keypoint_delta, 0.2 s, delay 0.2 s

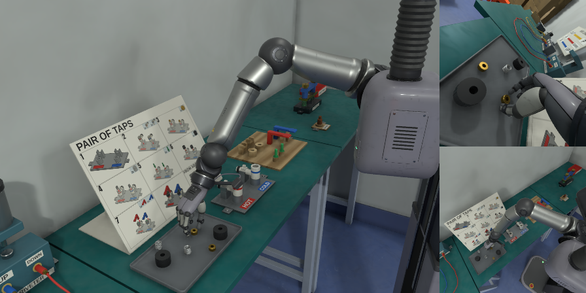R -84 620 799, 0 100 0, -68 0 -73, 15, tips 12 20 105, 13 58 106, 6 37 62, -8 34 56. Base. Camera 639, -1 43 90, 100 3 0

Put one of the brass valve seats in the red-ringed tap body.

R500501500495499494505499505t500505500i500495500r500500500 B500500500
